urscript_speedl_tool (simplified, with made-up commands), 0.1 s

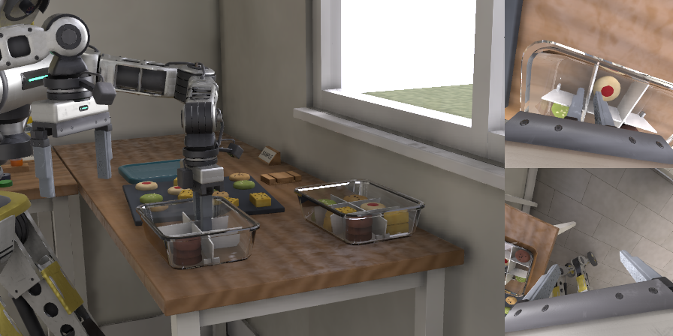R -264 268 1116, 1 100 0, -50 0 -86, 110. L -108 449 1476, 0 100 0, 44 0 -90, 19. Base. Camera 1268, -1 22 97, 100 3 0

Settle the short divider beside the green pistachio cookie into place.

right: speedl(in_tool([0.000, 0.000, 0.000, 0.00, 0.00, 0.00]), a=5)
right: rq_move(0)
left: speedl(in_tool([0.000, 0.000, 0.000, 0.00, 0.00, 0.00]), a=5)
left: rq_move(216)
set_base([0.000, 0.000, 0.00])
